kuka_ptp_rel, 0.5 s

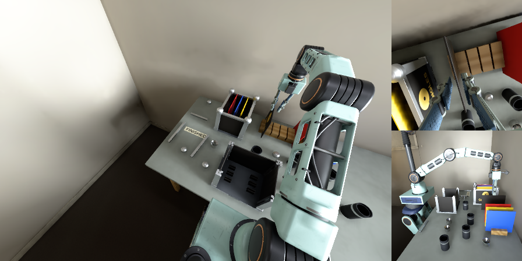R joints -1 58 3 45 -3 78 3, 703 26 189, 1 -1 -100, 1 -100 1, 24. Torso joints 388. Base. Head 28 52. Camera -14 170 698, 54 29 -79, 47 -88 0

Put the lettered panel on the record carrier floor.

PTP_REL {A1 -0.27, A2 1.13, A3 -0.31, A4 3.91, A5 -0.31, A6 -5.34, A7 0.45}
